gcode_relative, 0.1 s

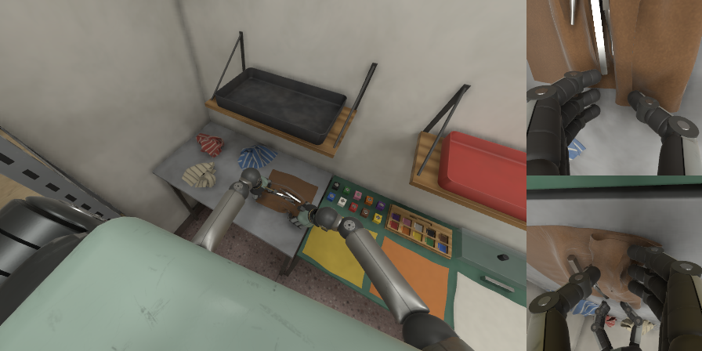R 517 24 34, 32 42 -85, -95 20 -26, 30, tips 0 -25 145, 23 23 147, 0 23 147, -23 23 147. L 574 224 27, 37 -4 -93, -92 13 -37, 30, tips 0 24 145, 23 -23 147, 0 -23 146, -23 -23 147. Base. Head 23 54. Camera 121 28 845, 53 22 -81, 39 -92 0

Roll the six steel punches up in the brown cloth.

T1 G91 G1 X3.5 Y-0.1 Z5.9 A-1.8 B1.5 C0.0 S34.3
T1 M100 (thumb) 0.0 -3.1 -0.1
T1 M100 (index) 0.0 4.7 -0.2
T1 M100 (middle) 0.0 3.7 -0.1
T1 M100 (ring) 0.0 3.7 -0.1
T2 G91 G1 X1.5 Y1.8 Z6.8 A-0.5 B2.6 C2.0 S36.3
T2 M100 (thumb) 0.0 3.8 0.2
T2 M100 (index) 0.0 -4.4 0.1
T2 M100 (middle) 0.0 -2.6 -0.1
T2 M100 (ring) 0.0 -4.1 0.0
